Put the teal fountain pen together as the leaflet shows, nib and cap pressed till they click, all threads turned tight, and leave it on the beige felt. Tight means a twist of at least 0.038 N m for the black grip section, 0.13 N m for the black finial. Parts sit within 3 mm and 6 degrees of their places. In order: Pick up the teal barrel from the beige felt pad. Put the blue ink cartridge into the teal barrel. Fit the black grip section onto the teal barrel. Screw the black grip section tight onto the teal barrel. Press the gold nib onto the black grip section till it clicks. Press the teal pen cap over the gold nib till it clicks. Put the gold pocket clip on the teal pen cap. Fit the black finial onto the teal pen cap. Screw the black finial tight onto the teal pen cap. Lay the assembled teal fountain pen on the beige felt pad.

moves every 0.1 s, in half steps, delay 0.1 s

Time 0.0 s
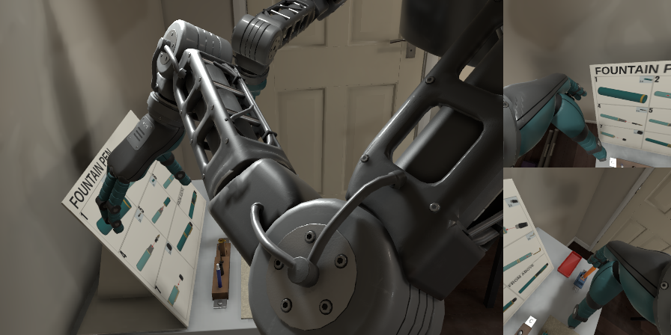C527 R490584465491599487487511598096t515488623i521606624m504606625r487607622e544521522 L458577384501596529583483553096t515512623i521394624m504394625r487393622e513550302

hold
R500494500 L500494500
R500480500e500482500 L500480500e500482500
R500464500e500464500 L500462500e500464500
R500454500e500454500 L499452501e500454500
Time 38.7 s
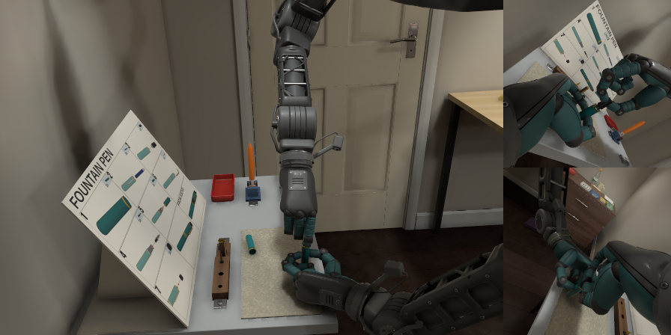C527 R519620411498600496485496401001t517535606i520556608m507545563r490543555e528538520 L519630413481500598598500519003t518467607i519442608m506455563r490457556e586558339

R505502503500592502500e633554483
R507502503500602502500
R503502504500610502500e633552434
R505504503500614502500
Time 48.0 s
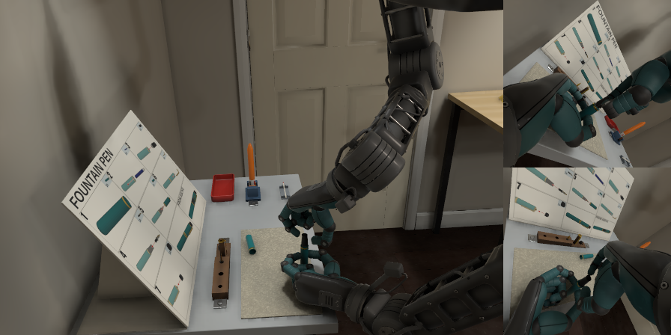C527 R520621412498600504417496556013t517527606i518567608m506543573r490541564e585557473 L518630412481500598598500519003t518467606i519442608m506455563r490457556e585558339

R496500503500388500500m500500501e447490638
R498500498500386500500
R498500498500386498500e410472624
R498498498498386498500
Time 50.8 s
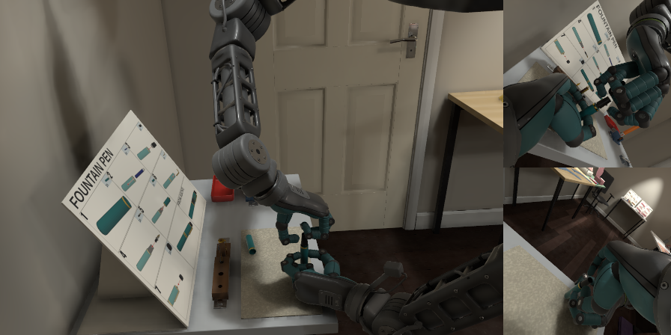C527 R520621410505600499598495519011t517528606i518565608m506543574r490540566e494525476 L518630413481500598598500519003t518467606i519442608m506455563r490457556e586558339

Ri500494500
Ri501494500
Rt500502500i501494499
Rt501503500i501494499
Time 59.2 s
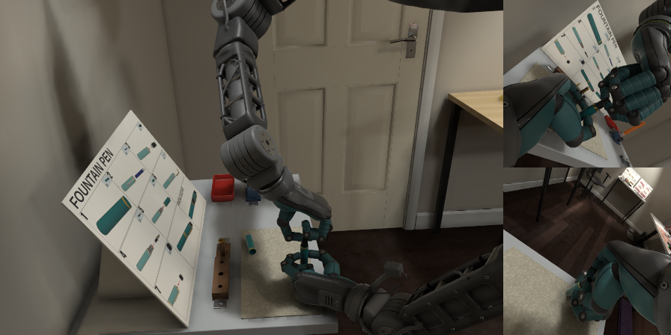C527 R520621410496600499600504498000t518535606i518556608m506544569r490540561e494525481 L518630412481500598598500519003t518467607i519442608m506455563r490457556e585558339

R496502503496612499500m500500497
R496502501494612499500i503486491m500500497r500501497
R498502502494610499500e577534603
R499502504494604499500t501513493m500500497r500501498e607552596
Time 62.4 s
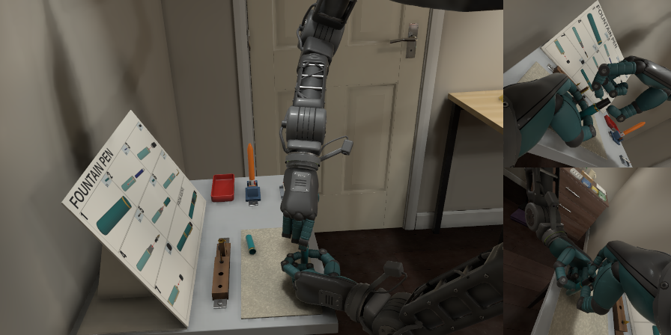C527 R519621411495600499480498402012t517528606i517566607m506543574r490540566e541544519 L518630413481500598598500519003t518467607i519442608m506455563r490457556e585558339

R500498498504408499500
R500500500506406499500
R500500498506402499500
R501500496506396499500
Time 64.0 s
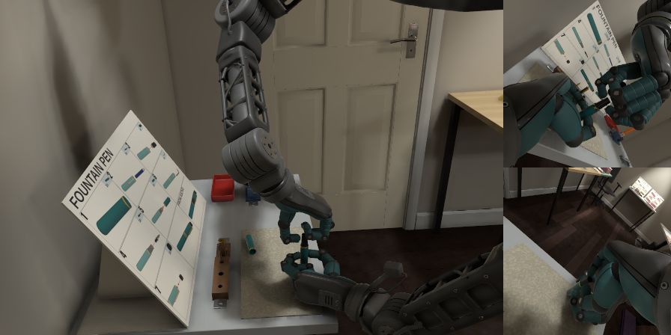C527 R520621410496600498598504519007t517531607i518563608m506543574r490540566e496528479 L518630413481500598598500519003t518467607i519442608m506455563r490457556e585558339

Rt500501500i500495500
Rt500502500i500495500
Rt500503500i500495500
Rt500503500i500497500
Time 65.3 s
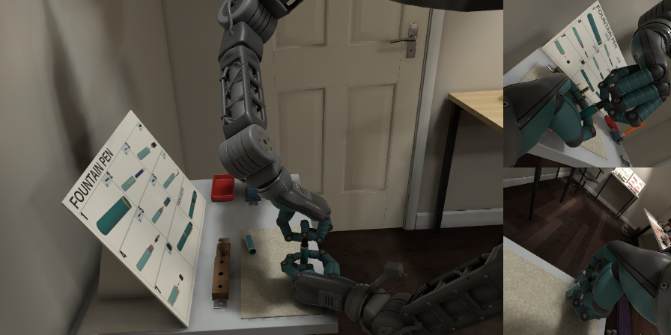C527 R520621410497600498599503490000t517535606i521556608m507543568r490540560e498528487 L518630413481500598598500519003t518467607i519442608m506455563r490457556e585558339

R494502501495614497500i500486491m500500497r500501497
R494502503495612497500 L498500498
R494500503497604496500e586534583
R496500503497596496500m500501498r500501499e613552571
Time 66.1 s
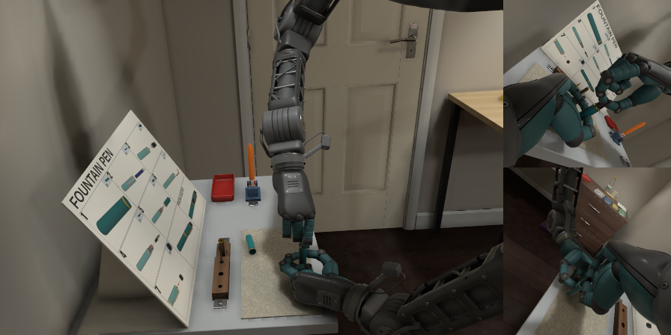C527 R518621411500600499506499400000t518535606i519557608m507544563r490542556e531541518 L518630413481500598598500519003t518467607i519442608m506455563r490457556e585558339

R501502504500596502500
R501502504500600502500
R503502504500608502500
R505502505503614504500 L500500500
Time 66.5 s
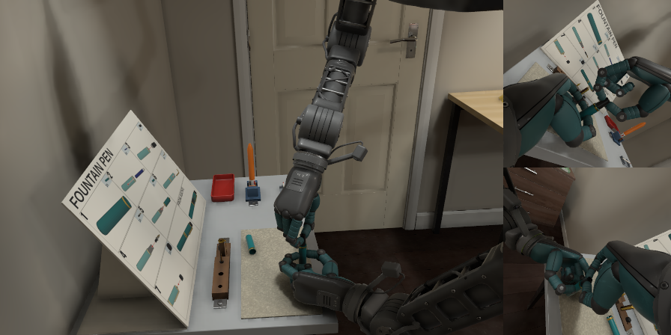C527 R518621411500600499436499423001t518535606i519557608m507545563r489543556e562551514 L517630413481500598598500519003t518467607i519442608m506455563r490457556e585558339

R505502505503616504500e638512375
R505500503502596502500t501507497i501492496
R503500504502552502500t500501500i500499500
Rt500498500i500502500
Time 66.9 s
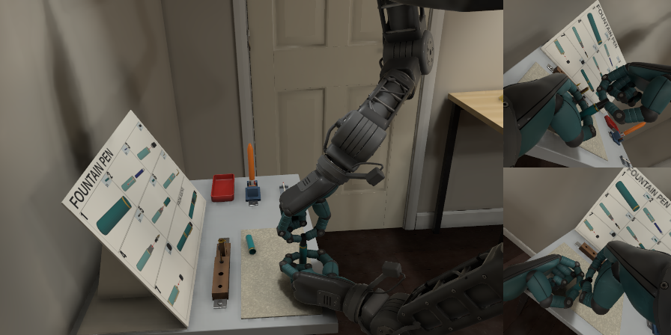C527 R518621412499600500401499489001t517535606i519557608m507545563r489543556e590554492 L518630413481500598598500519003t518467607i519442608m506455563r490457556e585558339

Rt500495501i500504500
Rt500491500i499510499m500499502r500499502
Rt500493501i498510499m500499506r500499505
Rt500497499i499506499r501498506
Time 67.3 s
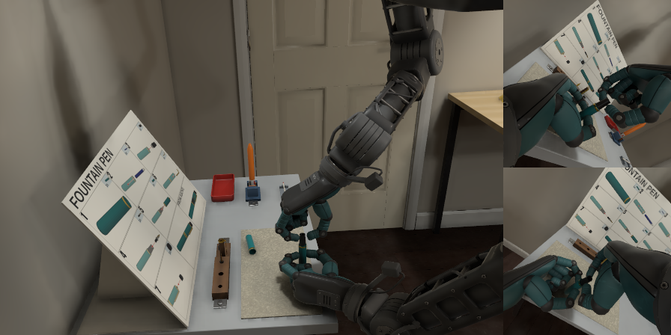C527 R519621412499600501400499496008t517530607i518562608m507545563r489543557e591554489 L517630413481500598598500519003t518467607i519442608m506455563r490457556e585558339

Ri499501500m500500506r501498506
R498500498500480500500i500499500m500500505r500499505
R495500497500438500500m500500505r500500503
R494500501500402500500t500500501e403494613
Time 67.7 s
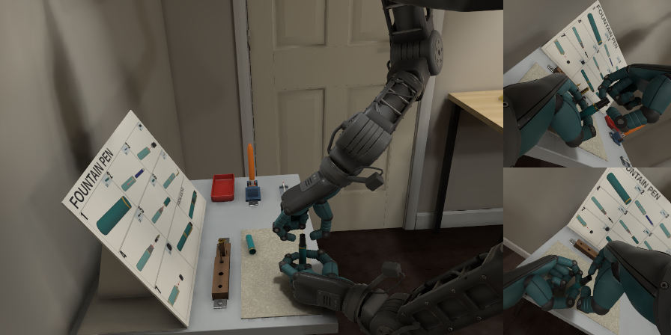C527 R519621412499600501400499491013t517527606i517567608m507544571r490540564e590554491 L517630412481500598598500519003t518467607i519442608m506455563r490457556e585558339

R494500501500388500500r500500501 Li501506496
R496500501500388500500
R499500496500396498500
R498500498500402498500
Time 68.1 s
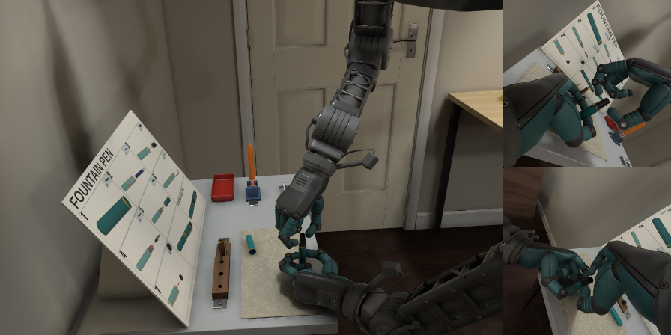C527 R518621411497600501433499426013t517527607i517567608m507544574r490540566e567552512 L517630413481500598598500519003t518467607i518442607m506455563r490457556e585558339

R498500498500406498500
R498500500499406496500
R500500500499408496500
R496498501500408498500
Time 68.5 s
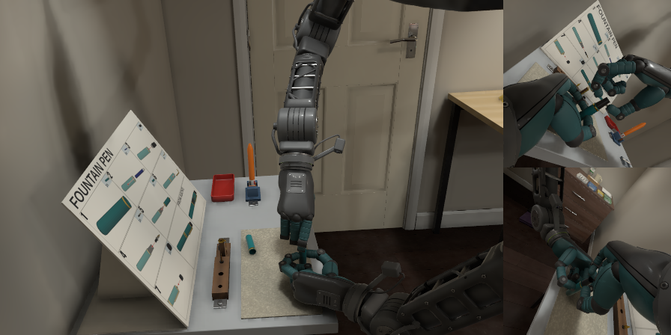C527 R518622411498600499495499400013t517527607i517567608m507544574r490540566e535543518 L517630413481500598598500519003t518467607i519442607m506455563r490457556e585558339

R500498498500408498500
R499500496502402498500
R503500495502394498500
R503498495502388498500
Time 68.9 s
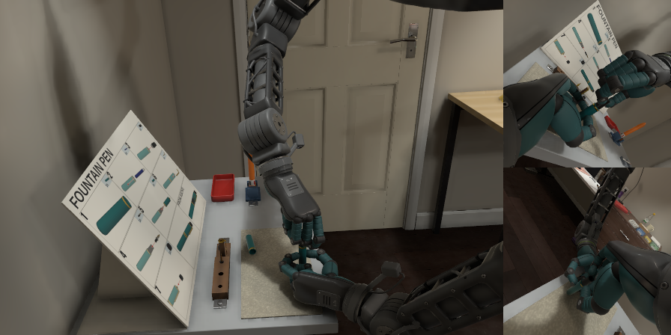C527 R518622411498600498550499414013t517527607i517567608m507544574r490540566e511533509 L517630413481500598598500519003t518467607i519442607m506455563r490457556e585558339

R504498497502386498500
R504498497502384498500
R504498499502388498500
R502498500502426498500
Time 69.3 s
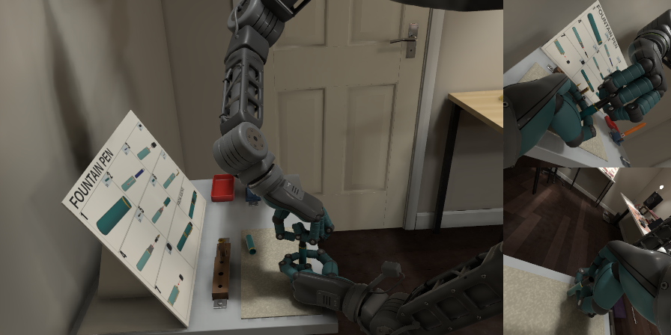C527 R519622411500600498599499486013t517527607i517567608m507544574r490540566e501532489 L517630413481500598598500519003t518467607i519442607m506455563r490457556e585558339

R500500500502470500500
hold
hold
hold
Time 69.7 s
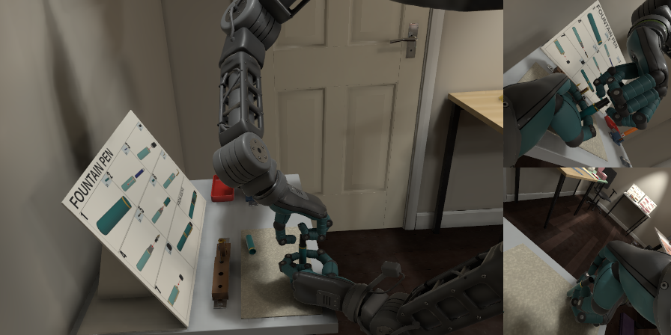C527 R519621411501600499598499519013t517527607i517567608m507544574r490540566e499531480 L517630413481500598598500519003t518467607i519442607m506455563r490457556e585558339

hold
Rt500505500i500495500
hold
Ri500495500
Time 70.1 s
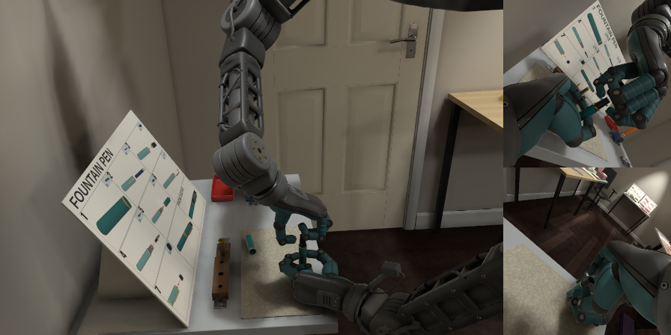C527 R519621411501600499598499519013t517527607i517567608m507544574r490540566e499531480 L517630413481500598598500519003t518467607i519442607m506455563r490457556e585558339

Ri500495500
Rt500501500i500495500
Rt500502500i500495500 Li501505498
Rt500503500i500495500
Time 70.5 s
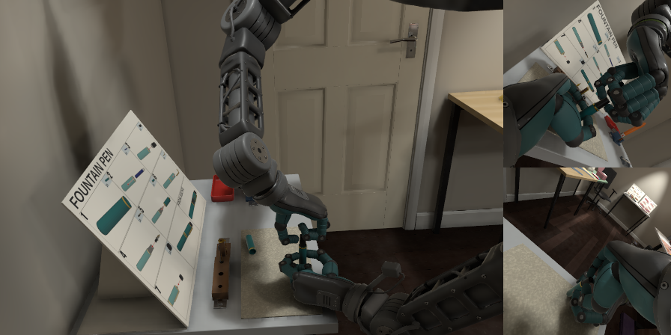C527 R519621411501600499598499519005t517532607i518560608m507544574r490540566e499531480 L517630413481500598598500519003t518467607i519442607m506455563r490457556e585558339

Rt500503500i500499500
Rt500500499i500499499
Rt501503497i501495497m500500498r500500499
Rt501506496i502492495m500500497r500500497
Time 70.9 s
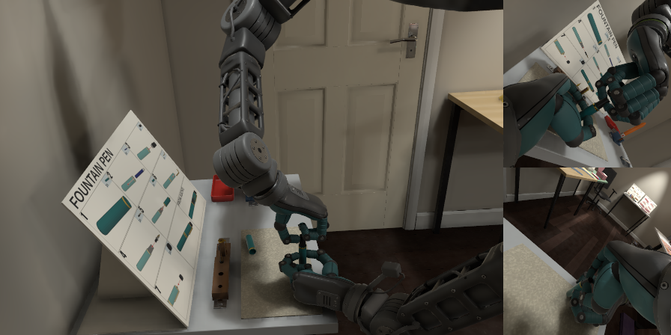C527 R519621410501600499598499519002t517534607i518557608m507544574r490540566e499531480 L517630413481500598598500519003t518467607i519442607m506455563r490457556e585558339

Rt501508496i502491495m500500497
Rt501509496i502490495m500500497r500500497
Rm500500497r500500497
Rm500500497
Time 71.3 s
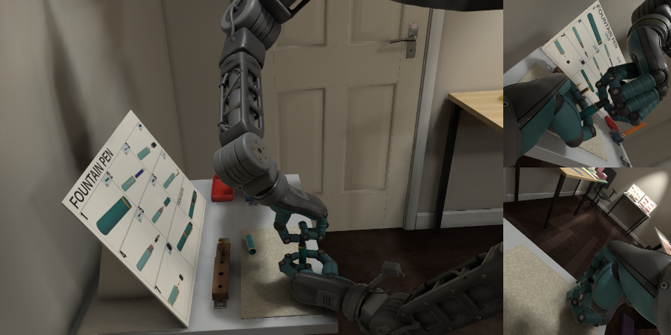C527 R519621410501600499598499519001t518535606i519556608m507544571r490540563e499531480 L517630413481500598598500519003t518467607i519442607m506455563r490457556e585558339

Rm500500497r500500497
hold
Rm500500497r500501497 Lt501492496i501507496
Lt501490495i502509495
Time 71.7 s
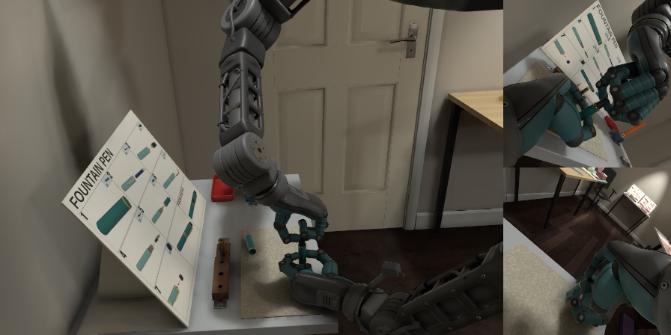C527 R519621410501600499598499519000t518535606i520556608m507544567r490540559e499531480 L517630413481500598598500519003t518467607i519442607m506455563r490457556e585558339

R500500500500520500500m500500497r500501498e499498516
R498500500500564500500
R496502503500600500500
R497502505500614500500m500501499r500501499e537506607
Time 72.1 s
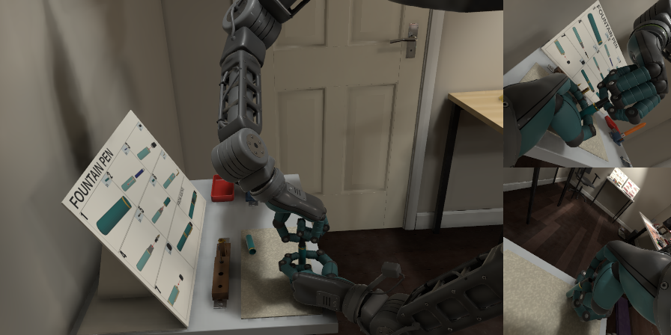C527 R519621410501600499599499489000t517535606i520556608m507544564r490542557e499531485 L517630412481500598598500519002t518466606i520442607m506455563r490457556e585558339

R496502503498616500500
R496502503498614502500
R498500502498610500500e575520589
R499502504498602500500e593532574 Lt501493498
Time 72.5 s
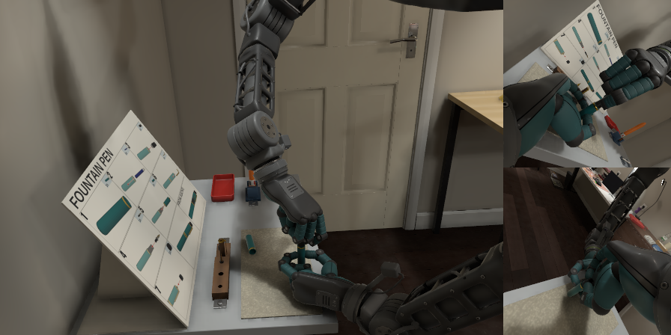C527 R518621411500600499568500427001t516535606i520556608m507545563r490543556e508533506 L517630413481500598598500519002t518465605i520441608m506455563r490457556e585558339

R499502504498598500500
R498502502498594502500
R500502502498594502500
R503502504500594502500
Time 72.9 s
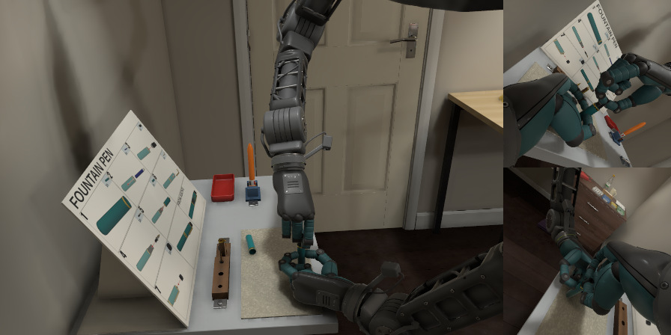C527 R518621411499600499496499400001t516535606i520556608m507545563r490543556e529540518 L517630413481500598598500519002t519465606i520441608m506455563r490457556e585558339

R501502504500596502500
R501502504500600502500t505509496r500501500
R501502504500606502500
R503502506502614502500
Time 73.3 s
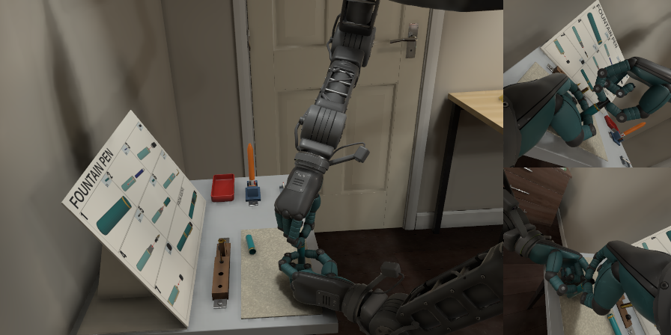C527 R518621411500600499440499420001t516535606i520556608m507545563r490543556e561550515 L517630413481500598598500519002t519466606i520441608m506455563r490457556e585558339

R503502504503618504500t501509496i500492496e646514375
R505500503503614504500e604506376
R502498502503576504500t500506497
R500498502502532502500t500507497i501494497
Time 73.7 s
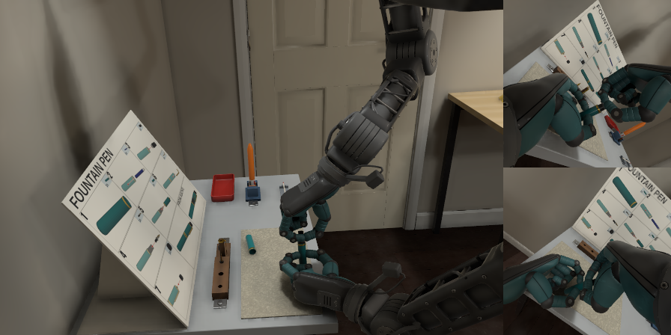C527 R519622412499600500400499495000t518539605i520550606m507545563r490543556e589554492 L518630413481500598598500519002t519466607i520442608m506455563r490457556e585558339

Ri501493497
hold
Rt501507497
Rt501507497i499495497 Lt500493498i500508495
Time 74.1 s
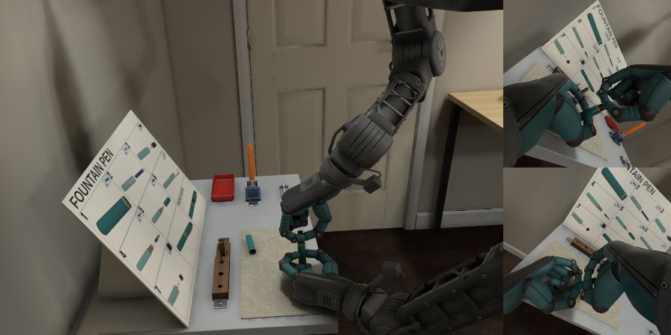C527 R519622412499600501400499502000t518540605i521549606m507545563r490543556e592554487 L517630413481500598598500519002t519466607i520442608m506455563r490457556e585558339

Ri499495498 Lt500494498
Rt501506498i499496498 Li501507496
L500500500t501495498
Rt500503498i499498498m500500502r500499501
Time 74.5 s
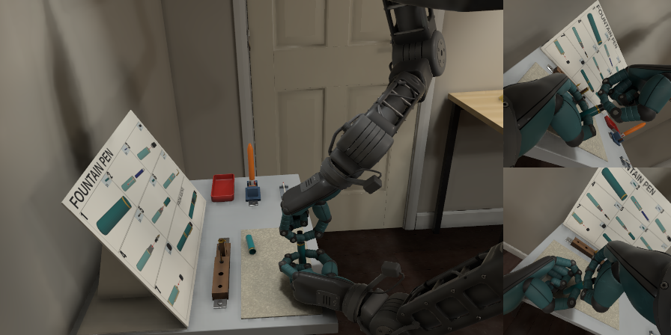C527 R519622412499600502400499502000t517540606i521550607m507545563r490543556e592554487 L517630413481500598598500519002t518466607i519442608m506455563r490457556e585558339

Rt500495501i498507500m500499506r500498505
Rt500488501i498516501m500497508r500498506 Lt500495498i501506496
Rt500487502i498516501m500499505r500499505
Rt500491501r500499505
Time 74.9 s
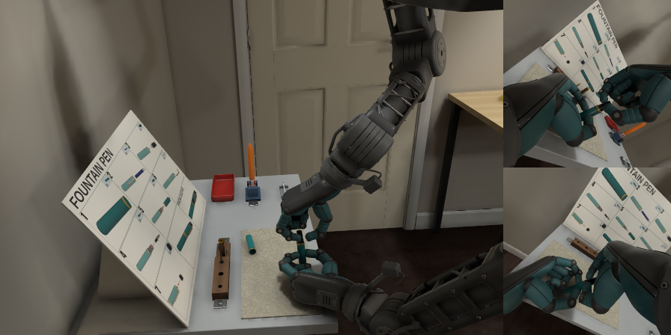C527 R519622412499600502400499502005t517532607i518561608m507543570r490541561e592554487 L517630413481500598598500519002t519466607i519442608m506455563r490457556e585558339

Rt500496499m499501504r500499504
Rt500499499
Rm500500503
hold
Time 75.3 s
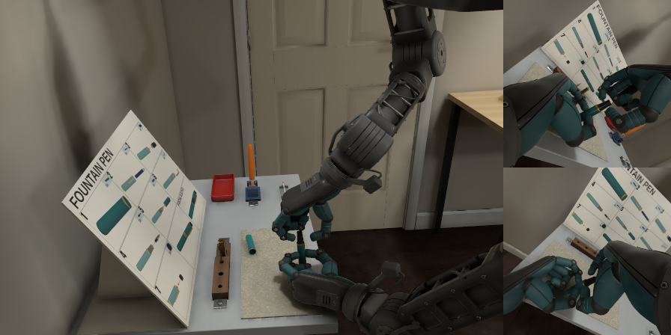C527 R519622412499600501400499502014t517526607i517568608m506543574r490540566e592554487 L517630413481500598598500519002t519466607i519442608m506455563r490457556e585558339

hold
hold
hold
R500500502
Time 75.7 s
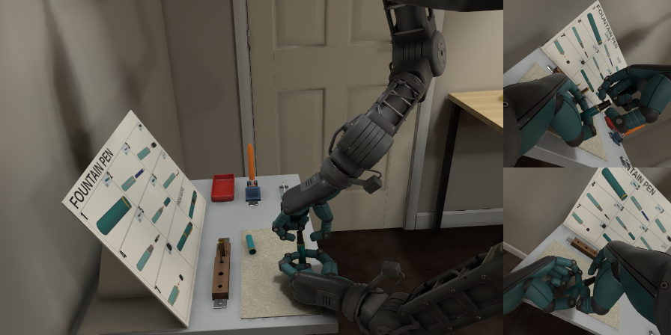C527 R519622412499600502400499502014t517526607i517568608m506543574r490540566e592554487 L517630413481500598598500519002t519466607i519442608m506455563r490457556e585558339

hold
hold
hold
R493500507493500497500t500501500i500499500
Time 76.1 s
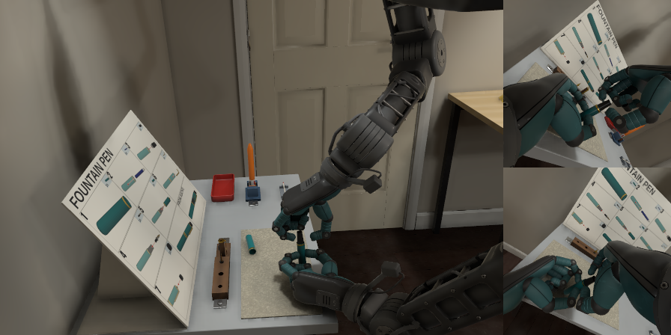C527 R519622412499600501400499502014t517526607i517568608m506543574r490540566e592554487 L517630413481500598598500519002t519466607i519442607m506455563r490457556e585558339

R488500512487494494500
R490500512487458496500
R494500503490418502500e422492610
R496500501493398505500
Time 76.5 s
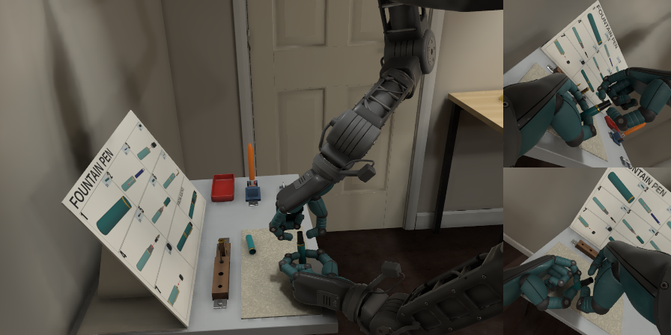C527 R517622413502600494402501482013t517527607i517567608m506543574r490540566e589554494 L517630412481500598598500519002t519466607i519442607m506455563r490457556e585558339

R496500499493396505500
R498500498493402505500e349464593
R498500500493408505500e353458568
R498502502492414503500e375460542
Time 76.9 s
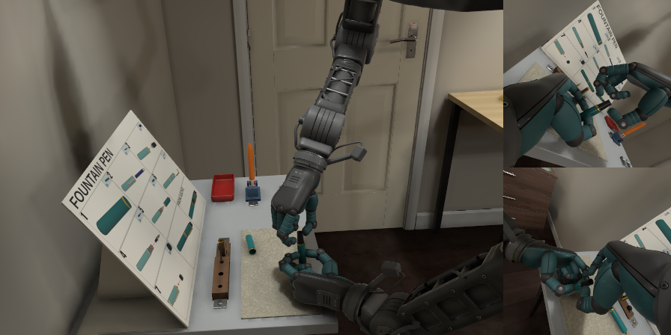C527 R517622413502600492432495427013t517527607i517567608m506543574r490540566e563549517 L517630413481500598598500519002t519466607i519442607m506455563r490457556e585558339

R500500500492420503500e394466521
R502498498493424505500e386462508
R500500498493424507500
R496502501493424507500e374448482
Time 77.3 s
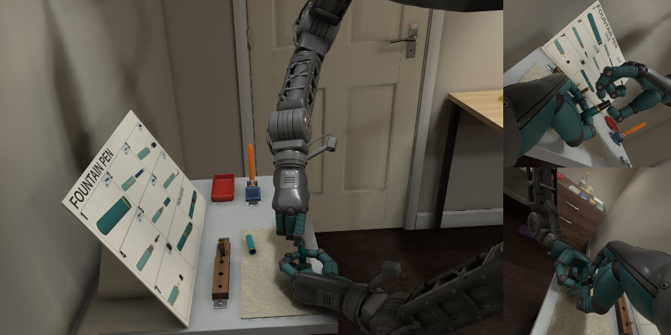C527 R517621413503599488490489401013t517527607i517567608m506543574r490540566e539542522 L517630413481500598598500519002t519466607i519442607m506455563r490457556e585558339

R496500501493424507500
R502500498493420507500e425478459
R502500498493414509500
R504500497494408511500
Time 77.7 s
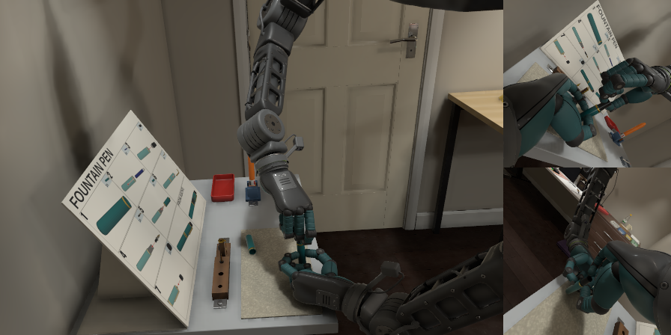C527 R517622413504599486545485412013t517527607i517567608m506543574r490540566e518533517 L517630413481500598598500519002t519466607i519442608m506455563r490457556e585558339

R504500497496400513500
R504500497496396515500
R502498498496396515500e445490412
R500500500500420510500
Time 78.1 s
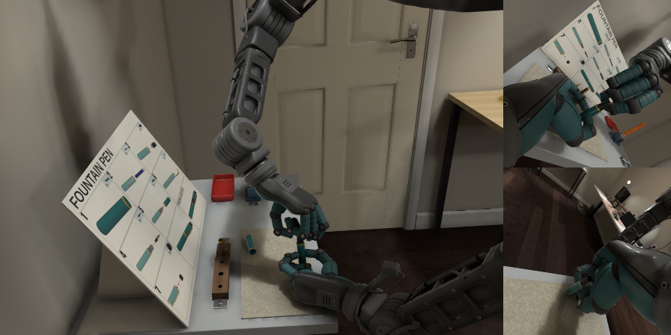C527 R517621412504599484593490464013t517527607i517567608m506543574r490540566e508534504 L517630413481500598598500519002t519466607i519442608m506455563r490457556e585558339

R498500500501460506500
hold
L502500502
hold
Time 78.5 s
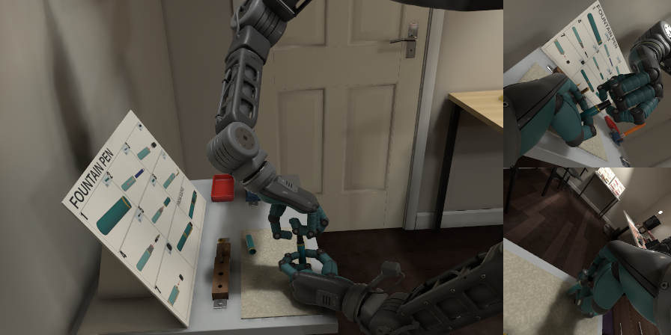C527 R517621412505599485599493489013t517527607i517567608m506543574r490540566e503532495 L517630413481500598598500519002t519466607i519442608m506455563r490457556e585558339

R502500500
Ri500499500
R503500504t500504500i500495500
Ri501495500
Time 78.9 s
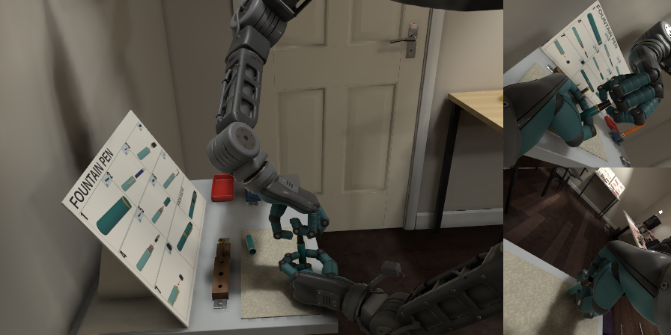C527 R518621412505599485599494489013t517527607i517567608m506543574r490540566e503532495 L517630413481500598598500519002t519466607i519442608m506455563r490457556e585558339

Rt500504500i501495500
Ri501495500
Rt500502500i500495500
Rt500497500i500495500
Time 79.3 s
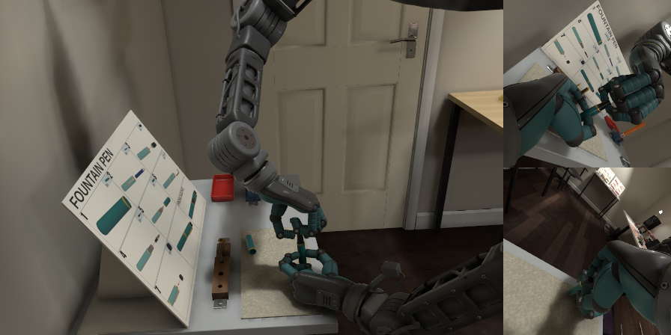C527 R518621413505599485599494489005t517532607i518560608m506543574r490540566e503532495 L517630413481500598598500519002t519466607i519442608m506455563r490457556e585558339

Ri500495500
Rt500500499i500499499
R500500500t501506498i501496497m500500498r500500499
Rt501510496i502493495m500500497r500500497
